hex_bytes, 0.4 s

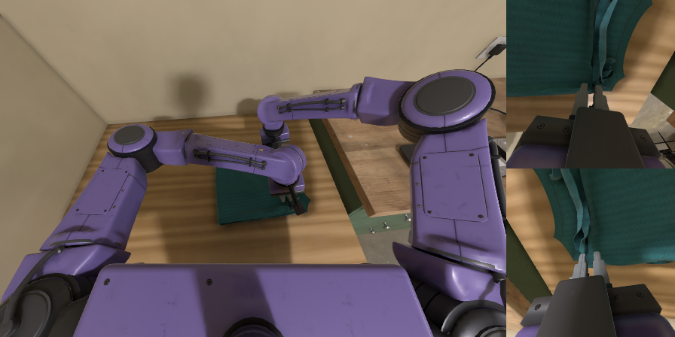R 91 531 409, 18 98 2, -98 18 -13, 14. L 112 532 222, 17 98 2, 98 -18 7, 14. Base. Head 0 58. Camera 610, 0 85 53, 100 0 0

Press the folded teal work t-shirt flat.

7F390F92083A80E829D947D76F39317C980D7A9DA6800800800800800
